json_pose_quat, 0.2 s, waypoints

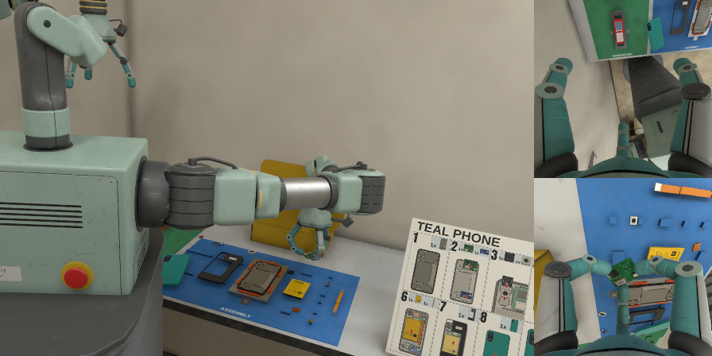R 423 -514 56, -17 4 -98, -63 77 14, 36, tips 0 -26 132, 22 13 132, -22 13 132. L 466 46 495, 0 0 -100, 0 -100 0, 142, tips 0 82 147, 71 -41 147, -71 -41 147. Base. Camera -669 -278 666, 94 -9 -33, -7 -100 7
{"right": {"position": [0.423, -0.514, 0.056], "rotation": [0.074, 0.338, -0.937, -0.051], "gripper": 0.036, "thumb": [0.000, -0.026, 0.132], "index": [0.022, 0.013, 0.132], "middle": [-0.022, 0.013, 0.132]}, "left": {"position": [0.466, 0.046, 0.495], "rotation": [0.001, -1.000, 0.000, 0.001], "gripper": 0.142, "thumb": [0.000, 0.082, 0.147], "index": [0.071, -0.041, 0.147], "middle": [-0.071, -0.041, 0.147]}, "base": [0.000, 0.000, 0.000]}

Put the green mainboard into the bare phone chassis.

{"right": {"position": [0.423, -0.476, 0.057], "rotation": [0.047, 0.524, -0.849, -0.040], "gripper": 0.020, "thumb": [0.000, -0.024, 0.131], "index": [0.019, 0.013, 0.131], "middle": [-0.020, 0.011, 0.131]}}
